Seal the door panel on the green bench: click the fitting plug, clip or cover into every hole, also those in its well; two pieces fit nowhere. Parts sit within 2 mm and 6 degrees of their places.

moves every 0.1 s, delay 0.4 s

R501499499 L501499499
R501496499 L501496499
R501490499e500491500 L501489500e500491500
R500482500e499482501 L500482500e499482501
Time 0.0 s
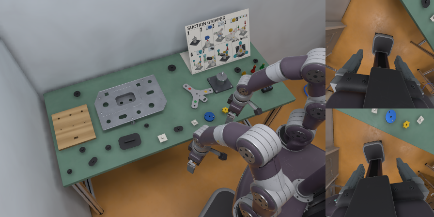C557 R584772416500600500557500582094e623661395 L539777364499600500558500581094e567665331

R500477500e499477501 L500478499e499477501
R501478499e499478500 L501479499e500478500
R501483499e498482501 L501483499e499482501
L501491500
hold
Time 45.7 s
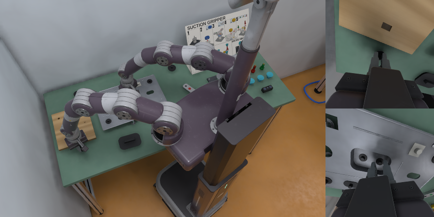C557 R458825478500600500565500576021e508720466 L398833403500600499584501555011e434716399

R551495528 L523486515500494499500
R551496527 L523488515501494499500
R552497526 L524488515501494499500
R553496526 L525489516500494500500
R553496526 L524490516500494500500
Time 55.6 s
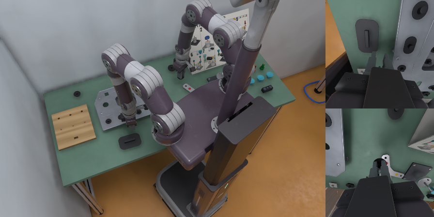C557 R527813505501600500566499575011e541688493 L463821429500600501480499598023e461694433

R462501459 L497504486500497501500
R463501458 L498504486500497501500
R465502458 L498505487500497500500
R470502463 L498505489500497500500
R476503469 L499505492499497500500
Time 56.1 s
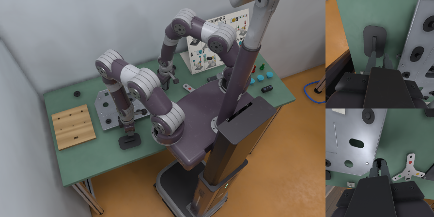C557 R507814488501600500566499575011e527690478 L461823423500600500475500597023e456697428

R485504478 L500504495
R491505487 L500502497500499501500
R496504493 L501500499
L501499500500499500500
R500500498 L501499500
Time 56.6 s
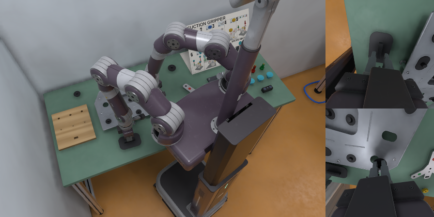C557 R490816467501600500566499575011e518694462 L459827416500600500469500595023e451700423

hold
hold
hold
hold
hold
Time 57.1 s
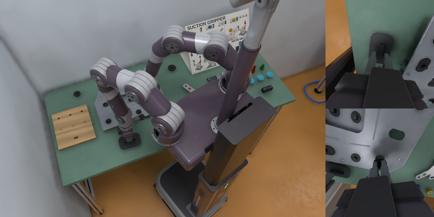C557 R488817465500600500566500575011e516696460 L459827416500600500468500595023e451701422

R502499501 L502499500
R503499501 L503499501
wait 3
R501505500 L501504500
R502510500 L501509501
R502512500 L502513501
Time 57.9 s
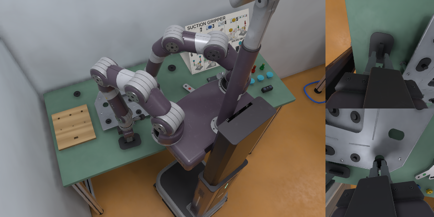C557 R488817465500600500566500575011e516696460 L459827416500600500468500595023e451701422

R501511500 L501514501
R501511500 L501514500
R501509500500502501500 L502512499
R502506500500513501500 L502508499
R502504501500525500500 L501505500
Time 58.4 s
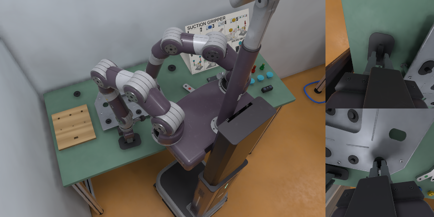C557 R488822465501600500566500575011e515699460 L459832417500600500468500595023e450705423

R502504500499531500500 L500503501
R503505500499530500500
R503505500500516499500 L501500500
R503506500500502499500
R503510500500497500500
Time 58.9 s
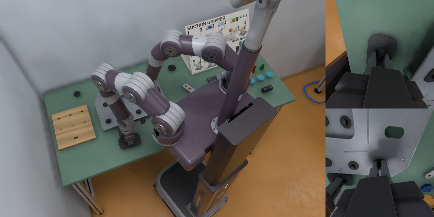C557 R488824465500600500581500559011e514702460 L459837416500600500468500595023e449711424

R503515500
hold
R503510500 L500499501500501500500
R500500501 L500500501500500500500
L501500500
